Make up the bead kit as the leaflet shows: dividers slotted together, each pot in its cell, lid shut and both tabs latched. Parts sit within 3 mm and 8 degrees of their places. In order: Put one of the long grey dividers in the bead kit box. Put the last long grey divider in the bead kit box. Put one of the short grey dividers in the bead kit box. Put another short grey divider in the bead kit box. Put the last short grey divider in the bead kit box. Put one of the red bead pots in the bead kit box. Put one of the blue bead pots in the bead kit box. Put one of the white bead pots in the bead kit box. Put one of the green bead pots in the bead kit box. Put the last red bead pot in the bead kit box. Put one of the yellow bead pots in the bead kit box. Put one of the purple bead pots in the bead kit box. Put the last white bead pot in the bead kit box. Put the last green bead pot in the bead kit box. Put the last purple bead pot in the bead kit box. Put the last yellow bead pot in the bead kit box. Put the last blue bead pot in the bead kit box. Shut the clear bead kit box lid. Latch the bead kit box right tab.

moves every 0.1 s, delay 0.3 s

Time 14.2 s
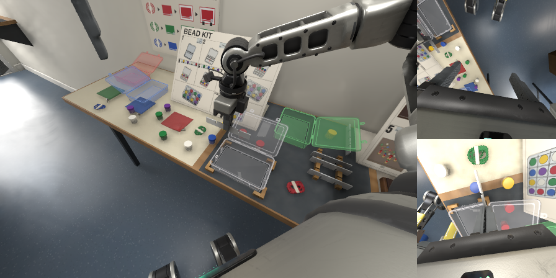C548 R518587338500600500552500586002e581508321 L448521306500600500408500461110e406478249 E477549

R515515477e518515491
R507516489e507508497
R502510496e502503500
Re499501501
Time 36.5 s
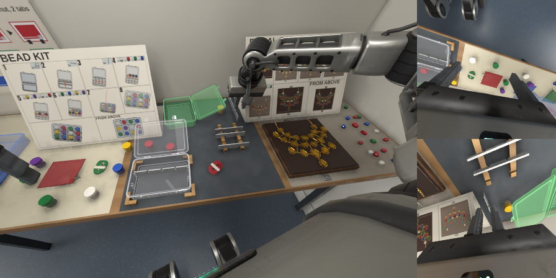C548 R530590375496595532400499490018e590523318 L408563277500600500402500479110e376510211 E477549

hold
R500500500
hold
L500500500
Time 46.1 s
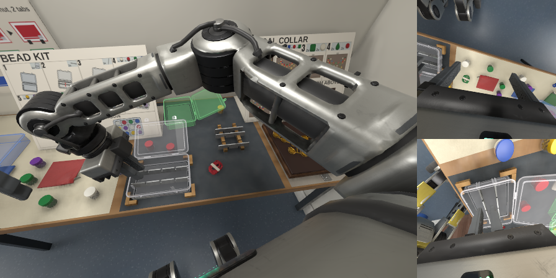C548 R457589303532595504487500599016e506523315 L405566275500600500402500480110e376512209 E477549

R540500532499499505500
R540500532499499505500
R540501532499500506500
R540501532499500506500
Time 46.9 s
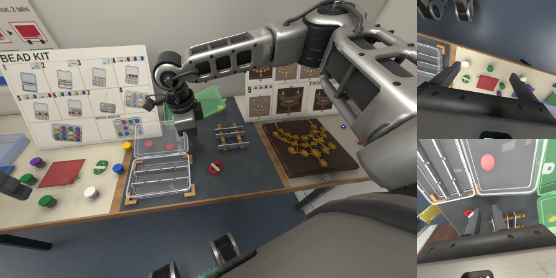C548 R492588331514599502486500599026e552519329 L405566275500600500402500480110e375512209 E477549

R539501532500500506500e539501488
R536502529499499505500e533503488
R527506522499499504500
R517509514500500502500
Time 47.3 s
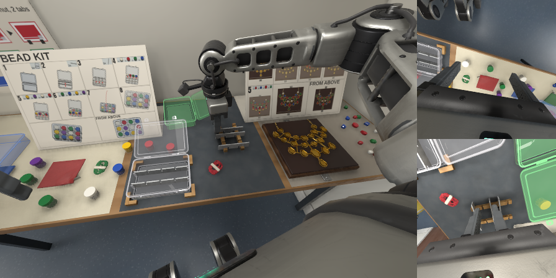C548 R510589345505600501486500599026e573521326 L405566275500600500402500480110e375512209 E477549

R508507506
hold
R500500500
hold
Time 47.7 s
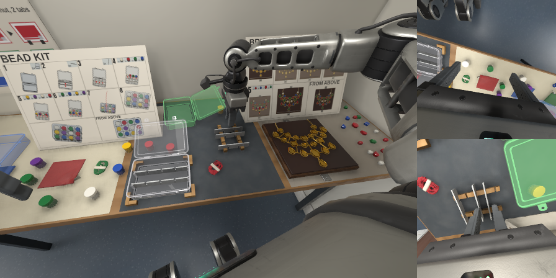C548 R520592354500600500485500599026e584523322 L405566275500600500402500480110e375512209 E477549

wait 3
R499508501500501501492
R499517501500502501500
R499523500
R499523500
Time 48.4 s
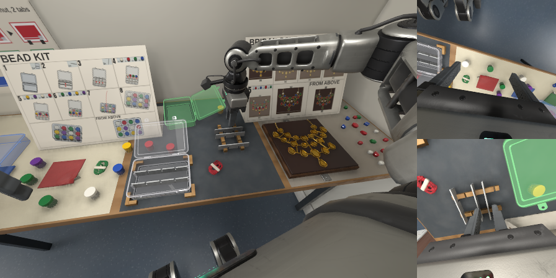C548 R520592354500600500485500599025e583523322 L405566275500600500402500480110e376512209 E477549

R500517500
R501509500
hold
hold
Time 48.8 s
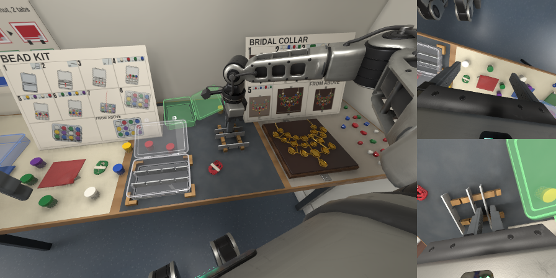C548 R520601354500600500487500599018e582527323 L405566275500600500402500480110e376512209 E477549

R500500500500500500482
hold
hold
hold
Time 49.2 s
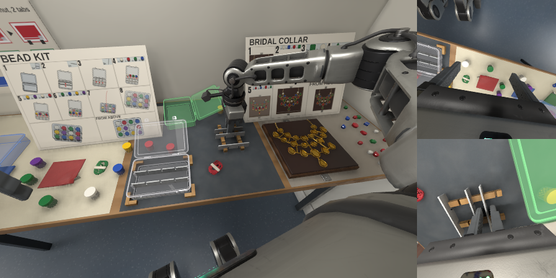C548 R520603354500600500487500599003e582528323 L405566275500600500402500480110e375512209 E477549

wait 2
R500489500
R500478500500499500500
R499470500500495500500
R497468498500489500500
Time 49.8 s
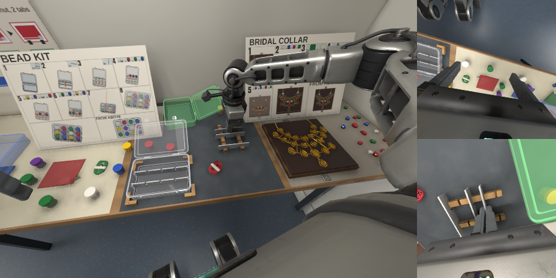C548 R520601354500600500487500599002e582527323 L405566275500600500402500480110e375512209 E477549

R491470493500485500500
R484476487500482500500e491487503
R476485482500481500500
R471493478499481500500
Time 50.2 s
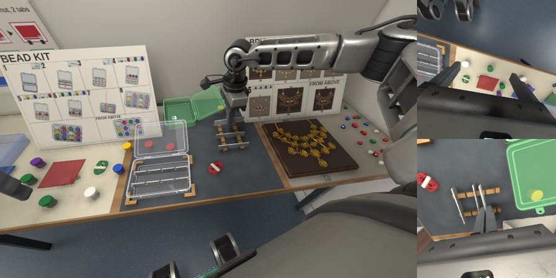C548 R518588353499600500472500596002e583523322 L405566275500600500402500480110e375512209 E477549

R469498476499481500500
R469500476500481500500
R469501475500481500500
R468501476500481500500
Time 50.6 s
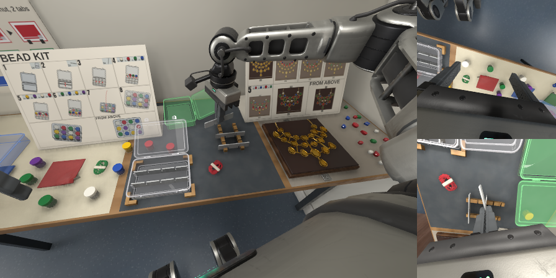C548 R508583345500600500449500586002e578519324 L405566275500600500402500480110e376512209 E477549

R468500476500481500500
R468500475500481501500e470498505
R468500475500481501500e468496503
R468500476500482500500
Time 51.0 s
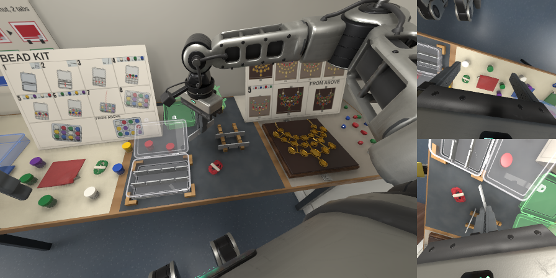C548 R494584334500600500426500567002e567519328 L405566275500600500402500480110e376512209 E477549

R469500476500482500500
R469499475500481500500
R468500475499481500500
R468500476499481501500
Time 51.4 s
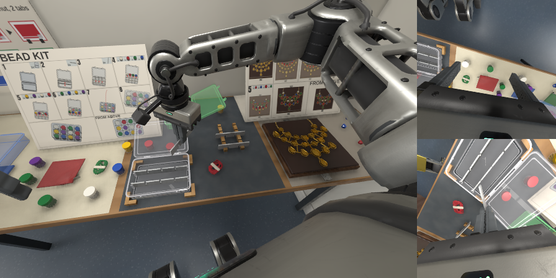C548 R480583323500600500410500543002e553518329 L405566275500600500402500480110e376512209 E477549

R469501476500481501500
R470502477500481500500
R474508480500482500500
R481516485500484501500
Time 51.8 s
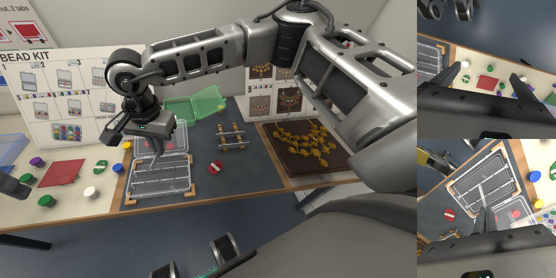C548 R464583311500600499401500512002e534519327 L405566275500600500402500480110e376511209 E477549

R490522492500489501500
R497521498
R500513500500499500500
hold
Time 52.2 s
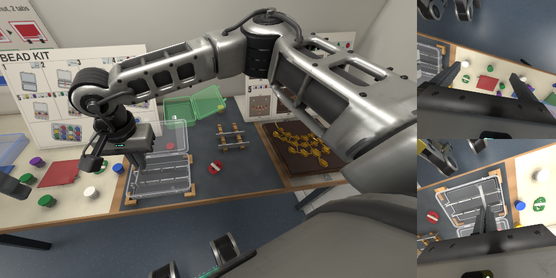C548 R456588305500600499401500489002e525522325 L405566275500600500402500480110e376511209 E477549

R500501500
hold
hold
hold
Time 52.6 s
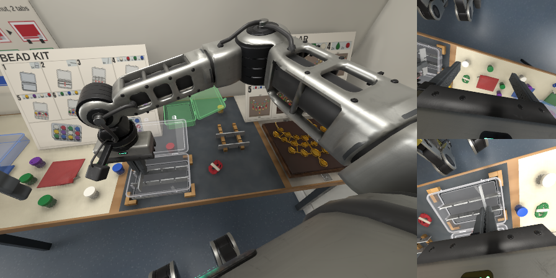C548 R456593305500600500401500487002e524525325 L405566275500600500402500480110e376511209 E477549

hold
R501501500
R501503500
R501504500
R501505500
R500506500
R500506500
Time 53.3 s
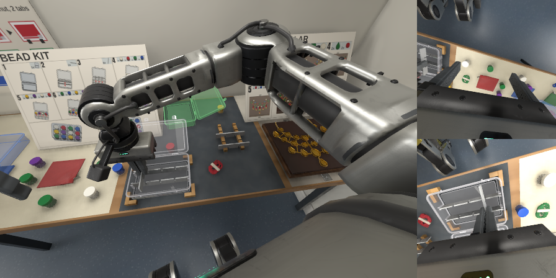C548 R456594305500600500401500487002e524526325 L405566275500600500402500480110e376512209 E477549

R500505500
R500505500
R500505500
R500505500
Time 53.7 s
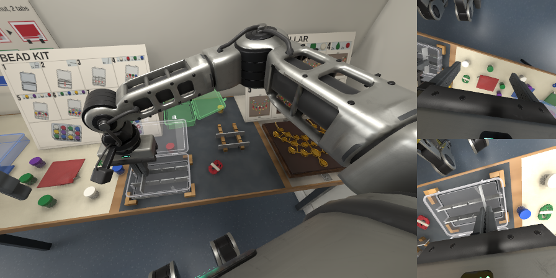C548 R456596305500600499401500487002e524527325 L405566275500600500402500480110e376512209 E477549

R500505500
R500505500
R500506500
R500506500
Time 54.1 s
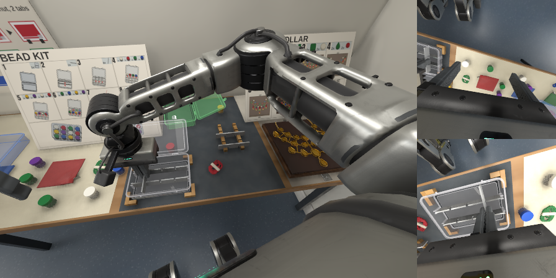C548 R456598305500600500401500487002e524528325 L405566275500600500402500480110e376512209 E477549

R500505500
R500505500
R500505500
R500504500
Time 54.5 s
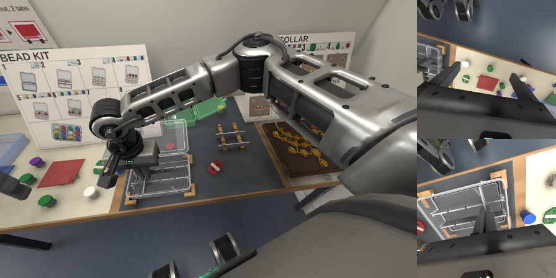C548 R456601305500600499401500487002e523530325 L405566275500600500402500480110e376511209 E477549

R500503500500499500500
hold
R500500500500500500500
hold
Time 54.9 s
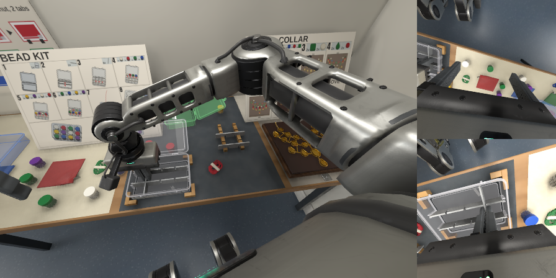C548 R456602305500600500401500487002e523530325 L405566275500600500402500480110e375511209 E477549

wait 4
R500500500500500500514
hold
hold
hold
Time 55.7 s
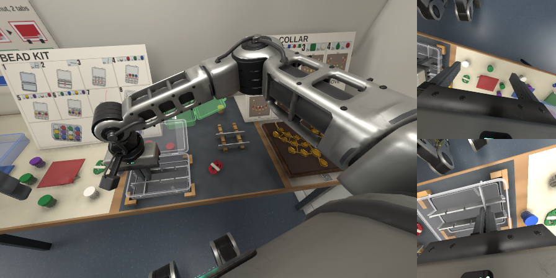C548 R456602305500600500401500487002e523530325 L405566275500600500402500480110e376511209 E477549

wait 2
R500486500
R500472500500501500500
R503470502500505500500
R507475504500511500500
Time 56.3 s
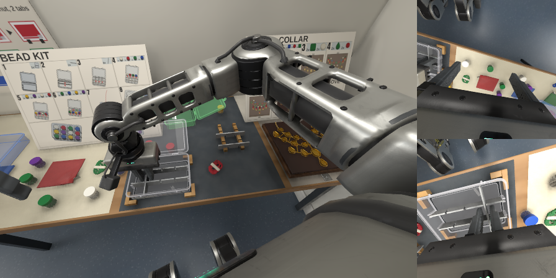C548 R456602305500600500401500487016e523530325 L405566275500600500402500480110e376511209 E477549

R514482510500515499500
R521489514500517499510
R526495517500518500500
R528499518500519500500
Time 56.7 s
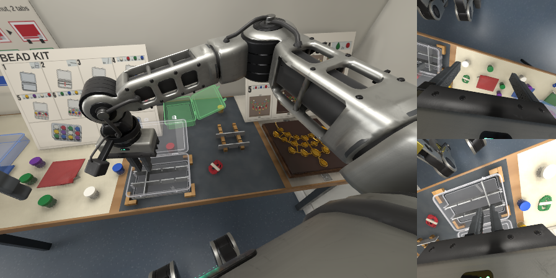C548 R459589307500600500400500501016e528523326 L405566275500600500402500480110e376512209 E477549

R528500519500519500500
R528500519500518500500
R528500519500518500500
R528500519500518499500
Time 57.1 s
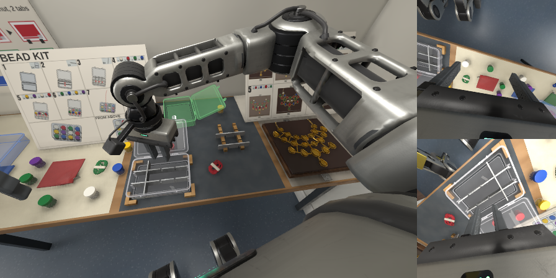C548 R470588313500600500403500526026e538522328 L405566275500600500402500480110e376512209 E477549

R528500519500518499500
R529501519500518500500
R529501519500518500500e529498497
R528500519500518499500e527496496
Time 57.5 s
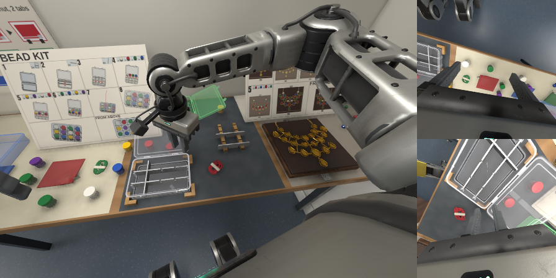C548 R484587323500600500416500555026e555521330 L405566275500600500402500480110e376512209 E477549

R528500518500518499500
R528500519500519500500
R528500519500519500500
R528500519500518500500
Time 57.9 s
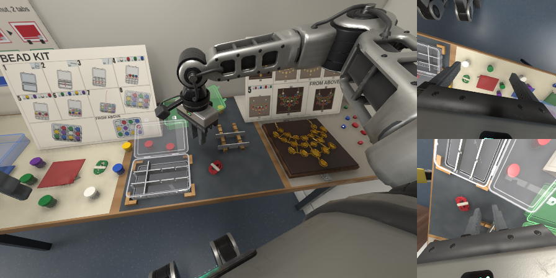C548 R496588331500600500435500576026e567521328 L405566275500600500402500480110e376512209 E477549

R528500519500518500500
R528500519500518500500
R528501518500518499500
R526503517500517499500
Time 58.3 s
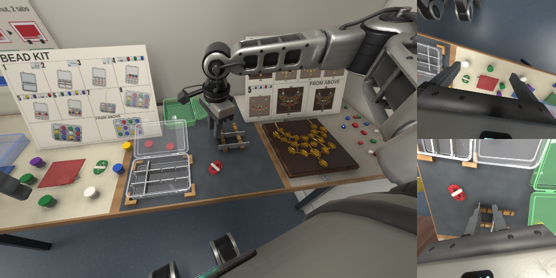C548 R507588339500600500456500590026e576522325 L405566275500600500402500480110e376512209 E477549

R519506513500512500500
R512509508500507500500
R506506503501504500500
R501502501
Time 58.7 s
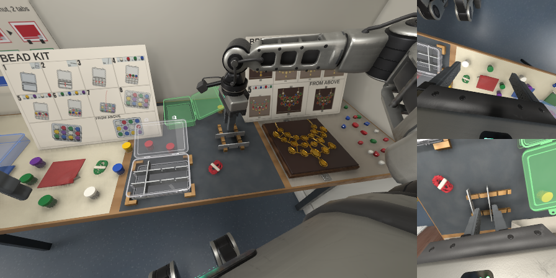C548 R520589347500600499482500598026e586523321 L405566275500600500402500480110e375512209 E477549

hold
hold
R500500500
hold
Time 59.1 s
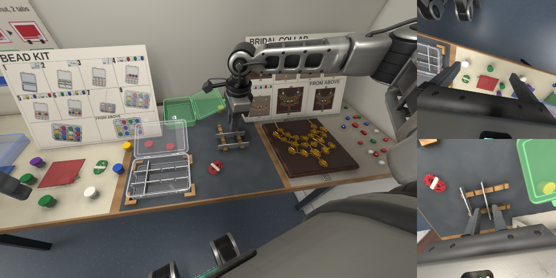C548 R521591348500600500485500599026e587524320 L405566275500600500402500480110e376512209 E477549

hold
R500509500499500500492
R500519500e496502502
R500524500500501500500e495506503
R500523500e496508502
R500517500500500500500
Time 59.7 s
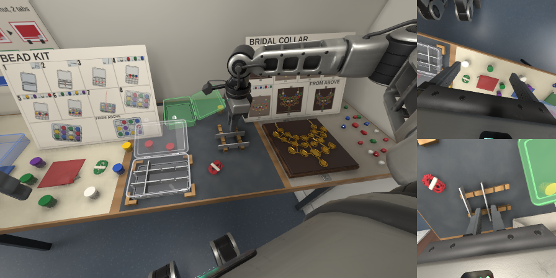C548 R521594348500600499485501599018e587524321 L405566275500600500402500480110e376511209 E477549

R500509500
hold
hold
R500500500500500500482
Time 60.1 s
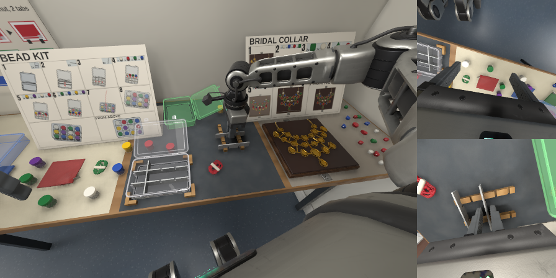C548 R521602348500600499486501599018e585527321 L405566275500600500402500480110e376512209 E477549

hold
hold
hold
hold
